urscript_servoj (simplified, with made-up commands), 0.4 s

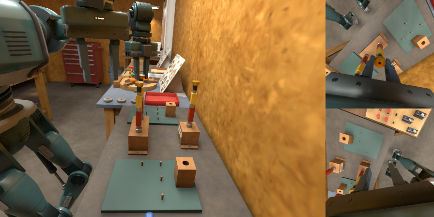R joints 139 49 -125 111 -60 84 110, 402 -229 1118, 0 1 -100, -86 -51 -1, 46. L joints 99 19 -88 88 -81 95 -167, 472 42 1059, 0 0 -100, 83 56 0, 27. Torso joints 413. Base. Camera 507 -587 1203, 8 91 -40, 100 -6 7
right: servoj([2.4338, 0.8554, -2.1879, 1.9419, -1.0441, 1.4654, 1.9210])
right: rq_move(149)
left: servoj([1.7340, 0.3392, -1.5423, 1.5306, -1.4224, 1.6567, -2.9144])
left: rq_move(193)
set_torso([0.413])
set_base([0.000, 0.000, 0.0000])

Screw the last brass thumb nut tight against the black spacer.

left: servoj([1.7418, 0.3387, -1.5553, 1.5316, -1.4156, 1.6479, -2.5167])
left: rq_move(158)
set_base([0.000, 0.000, 0.0001])
